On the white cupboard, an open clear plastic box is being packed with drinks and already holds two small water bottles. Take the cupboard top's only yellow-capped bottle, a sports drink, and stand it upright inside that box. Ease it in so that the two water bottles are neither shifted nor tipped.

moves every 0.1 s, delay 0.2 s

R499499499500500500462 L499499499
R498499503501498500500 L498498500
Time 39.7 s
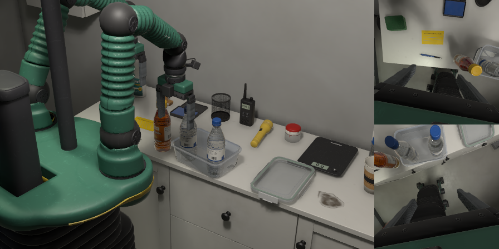C529 R497714641500600500577500436110e464607581 L453718726500600500577500436110e410617668

R497500510502494499500 L496498502
R495501522503490499500 L493498505
R493502534504487499500 L489499508
R490503543505486499500 L486499511
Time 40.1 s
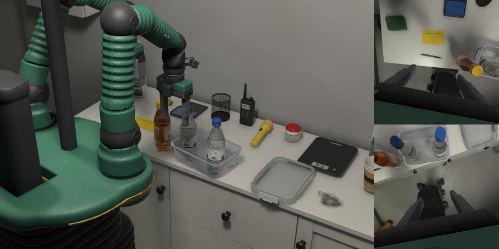C529 R496715645501600502582501443072e465607583 L451717727500600500577500436110e409617669

R489502548505485499500 L483499514
R488501550505484498500 L483499513
R488501551506483498500 L485499511
R488502551507482499500 L488498508
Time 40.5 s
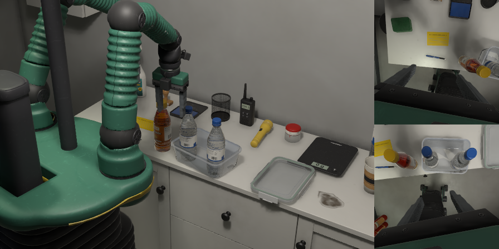C529 R491716665501600508593502462072e469610595 L445718732500600500577500436110e407618671

R488502551507482499500 L492498505
R489503550507483498500 L496498502
R489505550507483498500 L498499500
R489508547506484499500
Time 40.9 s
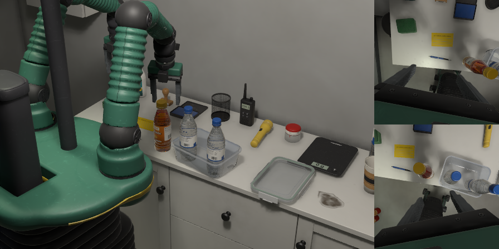C529 R486718688500599517599502488072e472615608 L441718735500600500577500436110e406618672

R490511543505486499500
R493511533505488499500
R495510521505489499500
R498505510504492499500
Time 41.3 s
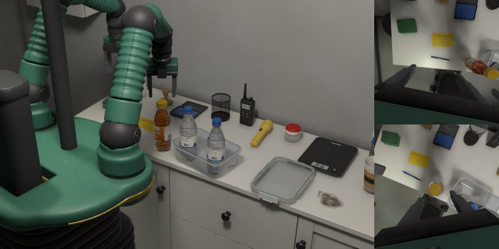C529 R482723706497597522600501509072e475623620 L441718736500600500577500436110e406618672

R500501502
hold
hold
hold
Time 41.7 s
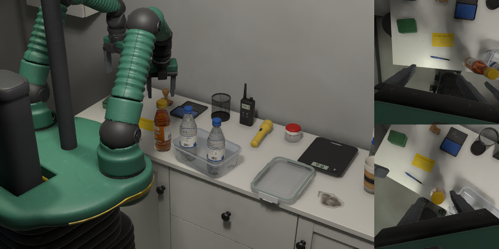C529 R481725709496597525599500517072e476624621 L441718735500600500577500436110e406618672

hold
R500498498 L500498498
R500497497 L500497497
R500497497
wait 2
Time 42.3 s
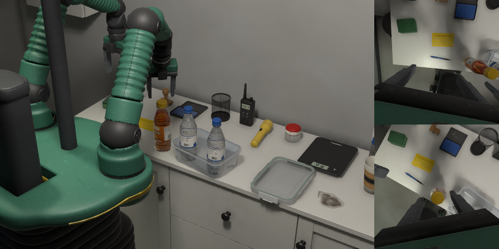C529 R481724709496597525599500516072e476623621 L441717735500600500577500436110e406618672

hold
R500505499
R500512498
R500520498
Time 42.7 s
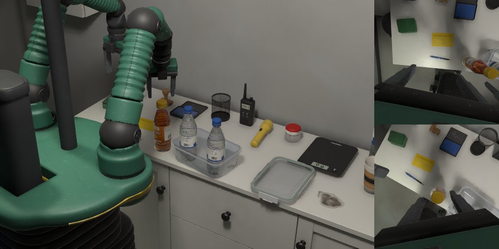C529 R481724709496597525599500516072e476624621 L441717735500600500577500436110e406618672

R501525498
R501523498
R501515499
R500507498
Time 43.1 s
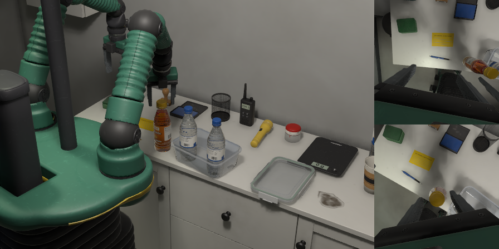C529 R482735708496597525599500516072e477627625 L441717735500600500577500436110e406618672

hold
hold
hold
R500498499500500500460
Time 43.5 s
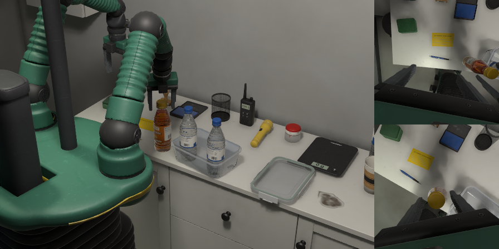C529 R482737708496597525599500516072e477628626 L441717735500600500577500436110e406618672

R500498499500500500460
R500499498500500500460
R500499498500500500460
R500498499500500500460
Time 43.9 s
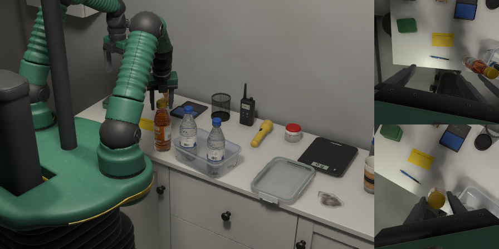C529 R481737708496597525599500516041e477628626 L441717735500600500577500436110e406618672

hold
R500497498
R500492498
R500484499501500500500
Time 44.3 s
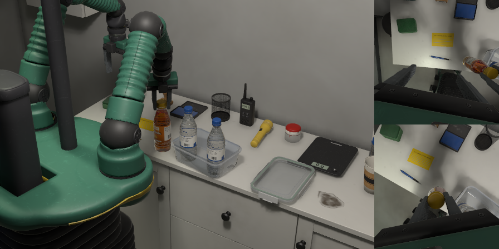C529 R481737708496597525599500516039e477628626 L441717735500600500577500436110e406618672

R500470499501499500500 L500497498
R500458498501498500500
R500449497500496500500
R501445497500494500500
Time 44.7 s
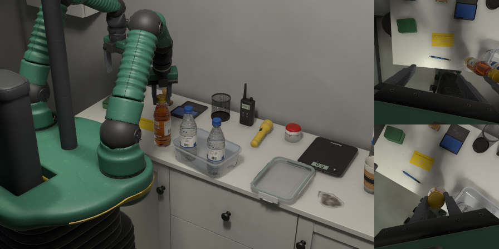C529 R482729708496597525598500517039e477626623 L441717735500600500577500436110e406618672

R502443498500492500500
R503443498500491500500
R504443497500491500500
R505444495500490500500
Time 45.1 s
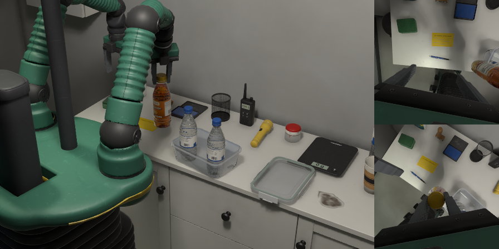C529 R482704708493597525596500528039e476620615 L441717735500600500577500436110e406618672

R509445493501489500500
R514447491501488501500
R524454487500488501500
R534464482500489500500
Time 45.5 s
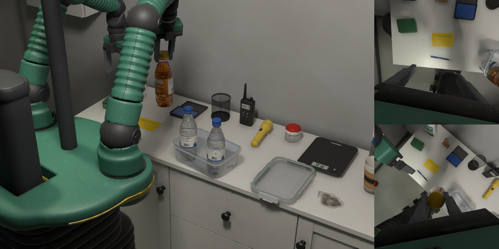C529 R486682706489597524590500543039e478618613 L441717735500600500577500436110e406618672

R542480478500489500500
R547493476500489500500
R549502475500490500500
R547505475500491500500
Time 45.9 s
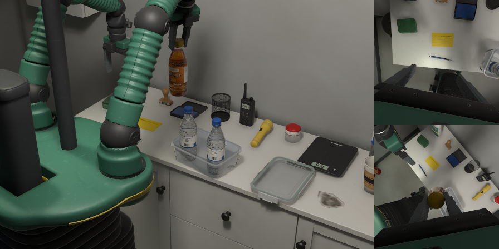C529 R503673698485597521582500558039e485620611 L441717735500600500577500436110e406618672

R542505476500491500500
R536503480500492499500
R526501485500495499500
R516499490
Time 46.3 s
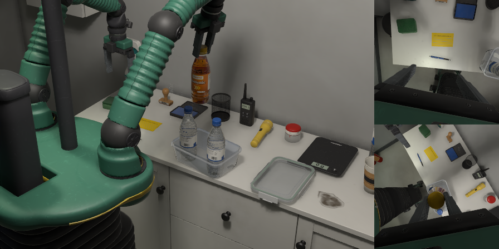C529 R521676689482597519573500568039e493623610 L441717735500600500577500436110e406618672

R506498494500499500500
R501497497
hold
hold
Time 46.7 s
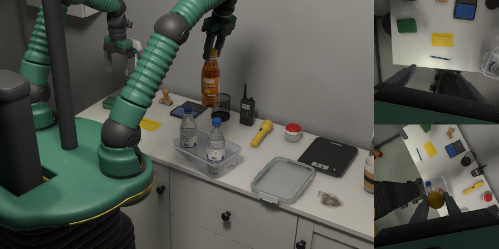C529 R526677687482597518571500570039e495624610 L441717735500600500577500436110e406618672

hold
hold
R497497498
hold
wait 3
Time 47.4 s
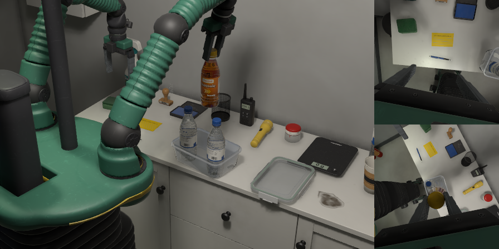C529 R526677687482597518572500570039e495624610 L441717735500600500577500436110e406618672

R499503499
R500510499
R500519499
R501527499
R500536499
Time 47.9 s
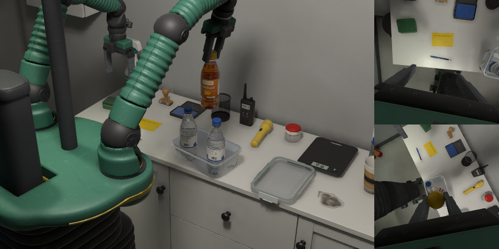C529 R526681687482597518572500570039e495624609 L441717735500600500577500436110e406618672

R499543498
R499546498
R499546498
R499546498
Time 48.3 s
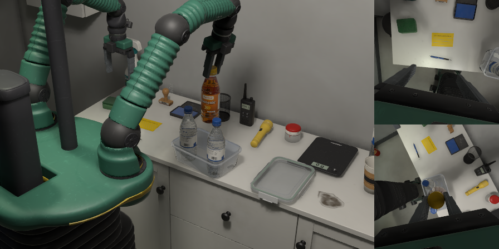C529 R526696687482597518571500570039e496624609 L441717735500600500577500436110e406618672

R499546498
R499544498
R499541498
R499533498
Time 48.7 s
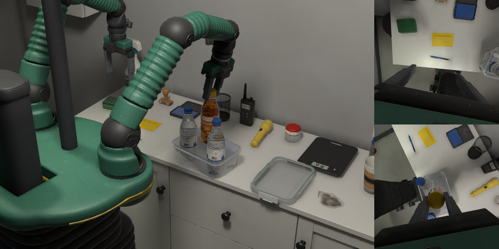C529 R526720687482597518571501570039e501628612 L441717735500600500577500436110e406618672

R499524499
R499514499
R499508499
hold
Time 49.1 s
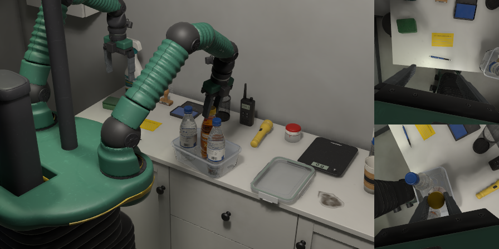C529 R526733687482597518572500570039e503632614 L441717735500600500577500436110e406618672

R499498498
R499498498
hold
R499500499500500500523
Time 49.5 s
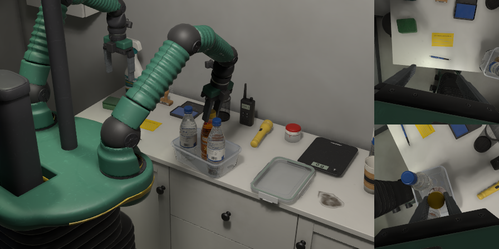C529 R526736687482597518572500570039e504633614 L441717735500600500577500436110e406618672

hold
hold
hold
R499497499
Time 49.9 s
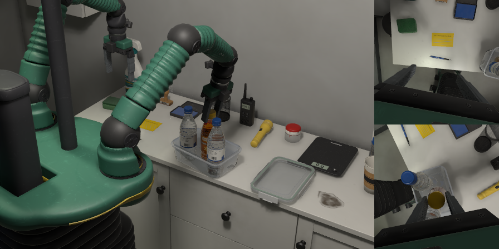C529 R526736687482597518572500570061e504633615 L441717735500600500577500436110e406618672

R499491499
R500482499
R500469499
R499458499
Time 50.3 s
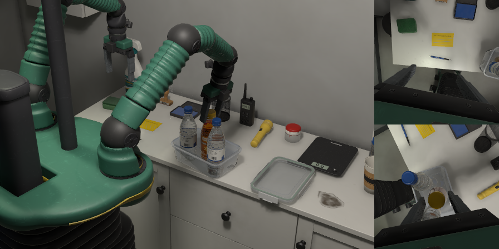C529 R526734687482597518572500570062e503632614 L441717735500600500577500436110e406618672

R499453499
R499454498
R499464499
R500476499
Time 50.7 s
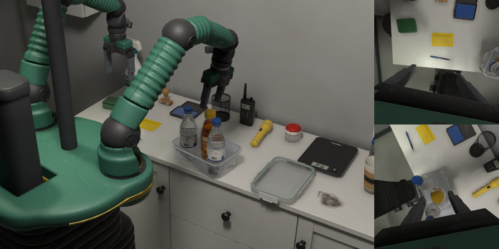C529 R526717687482597519572500570062e499626610 L441717735500600500577500436110e406618672

R500489499 L500499499
R500496499
hold
hold
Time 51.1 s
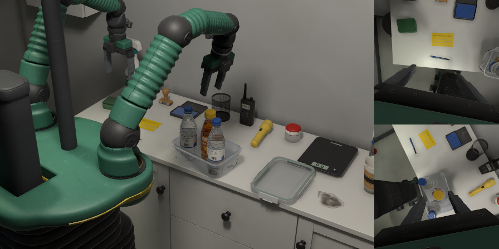C529 R526709687482597518572500570062e498625609 L441717735500600500577500436110e406618672

hold
hold
hold
R500499499
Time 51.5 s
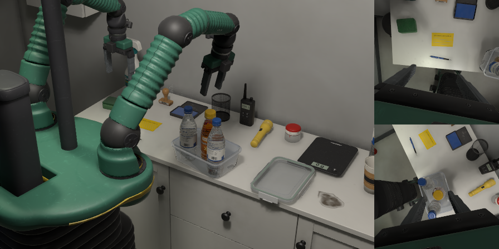C529 R526709687482597518572500570062e498625609 L441717735500600500577500436110e406618672

hold
hold
hold
hold
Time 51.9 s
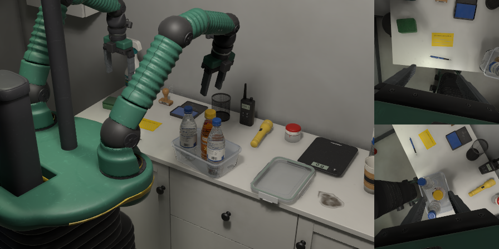C529 R526709687482597518572500570062e498626609 L441717735500600500577500436110e406618672

done
